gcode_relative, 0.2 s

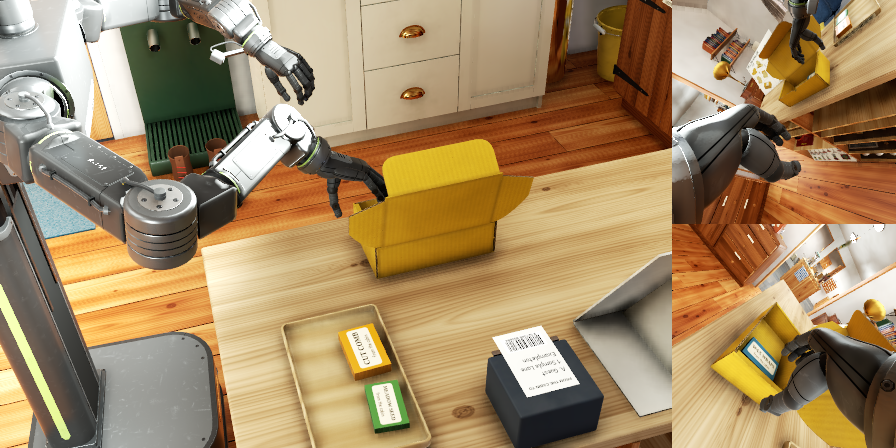R 566 -240 108, 14 -19 -97, 99 4 14, 64, tips 13 1 104, 18 78 105, 3 77 105, -11 77 102, -23 78 90. L 506 86 156, 26 -5 -96, -61 76 -21, 31, tips 12 -17 104, 18 -60 105, 3 -61 105, -11 -61 102, -23 -62 92. Base. Camera 380 -1275 896, 11 78 -62, 98 -19 -7

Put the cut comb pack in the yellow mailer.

T1 G91 G1 X-45.7 Y-11.0 Z-0.3 A0.1 B-1.7 C-0.3 S63.6
T2 G91 G1 X0.0 Y0.0 Z0.0 A0.0 B0.0 C0.0 S30.1
